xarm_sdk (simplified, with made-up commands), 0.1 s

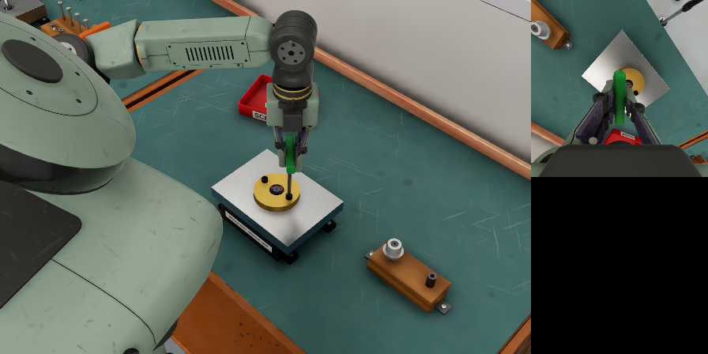R 586 -59 194, -1 0 -100, -51 86 0, 14. Base. Camera -151 -450 1006, 60 36 -72, 51 -86 -1
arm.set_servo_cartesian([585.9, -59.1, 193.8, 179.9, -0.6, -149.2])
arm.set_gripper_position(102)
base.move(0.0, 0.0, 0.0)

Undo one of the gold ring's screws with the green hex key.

arm.set_servo_cartesian([585.7, -59.0, 194.7, 179.4, -0.5, -121.7])
arm.set_gripper_position(0)
